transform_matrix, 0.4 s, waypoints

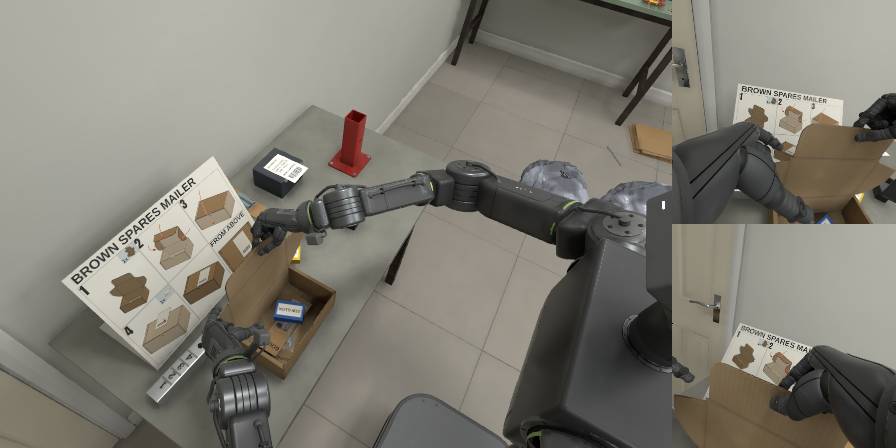R 634 21 283, 22 50 -84, 96 2 26, 0, tips 13 30 105, 14 44 106, 5 37 62, -9 34 54, -18 33 50. L 581 152 251, 16 -77 -62, -98 -21 0, 51, tips 12 4 105, 12 -83 106, 5 -36 62, -8 -34 56, -18 -33 50. Base. Camera 296 365 975, 27 -55 -79, -85 -52 7
right matrix: -0.149 0.964 0.219 0.634 0.865 0.020 0.501 0.021 0.479 0.264 -0.837 0.283; gripper: 0.000; thumb: 0.013 0.030 0.105; index: 0.014 0.044 0.106; middle: 0.005 0.037 0.062; ring: -0.009 0.034 0.054; little: -0.018 0.033 0.050
left matrix: 0.130 -0.978 0.162 0.581 -0.604 -0.207 -0.769 0.152 0.786 0.002 -0.618 0.251; gripper: 0.051; thumb: 0.012 0.004 0.105; index: 0.012 -0.083 0.106; middle: 0.005 -0.036 0.062; ring: -0.008 -0.034 0.056; little: -0.018 -0.033 0.050
base: 0.000 0.000 0.000

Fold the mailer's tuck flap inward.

right matrix: -0.252 0.875 0.414 0.618 0.866 0.012 0.501 0.021 0.433 0.485 -0.760 0.277; thumb: 0.014 0.048 0.098; index: 0.017 0.027 0.097; middle: 0.005 0.037 0.059; ring: -0.009 0.034 0.053; little: -0.017 0.033 0.048
left matrix: 0.130 -0.978 0.161 0.581 -0.604 -0.207 -0.769 0.151 0.786 0.003 -0.618 0.251; ring: -0.008 -0.034 0.055
